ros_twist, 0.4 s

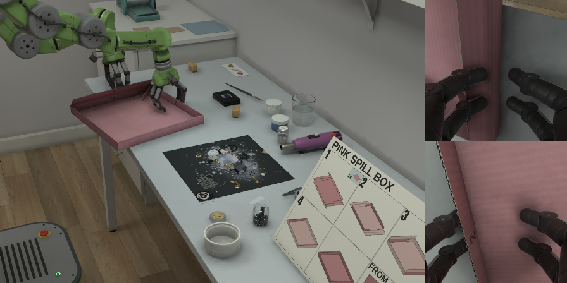R 638 9 770, 14 1 -99, -99 -7 -14, 58, tips 19 -41 147, 18 33 145, -18 33 145, -18 -38 146. L 504 178 799, 8 -37 -93, -18 91 -38, 21, tips 18 20 146, 18 -17 145, -18 -17 145, -18 20 147. Base. Camera -49 -1785 1651, 38 79 -48, 90 -43 1

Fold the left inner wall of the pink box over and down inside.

right_twist: {linear: {x: -0.001, y: 0.000, z: 0.001}, angular: {x: 0.00, y: 0.00, z: 0.00}}
right_gripper: {position: 0.063}
right_thumb: {thumb_x: 0.000, thumb_y: 0.000, thumb_z: 0.000}
right_index: {index_x: 0.000, index_y: 0.000, index_z: 0.000}
right_middle: {middle_x: 0.000, middle_y: 0.000, middle_z: 0.000}
right_ring: {ring_x: 0.000, ring_y: 0.000, ring_z: 0.000}
left_twist: {linear: {x: 0.003, y: -0.009, z: -0.021}, angular: {x: 0.00, y: 0.00, z: 0.00}}
left_gripper: {position: 0.029}
left_thumb: {thumb_x: 0.000, thumb_y: 0.000, thumb_z: 0.000}
left_index: {index_x: 0.000, index_y: -0.009, index_z: 0.002}
left_middle: {middle_x: 0.000, middle_y: -0.007, middle_z: 0.005}
left_ring: {ring_x: 0.000, ring_y: 0.000, ring_z: 0.000}
cmd_vel: {linear: {x: 0.000, y: 0.000}, angular: {z: 0.000}}
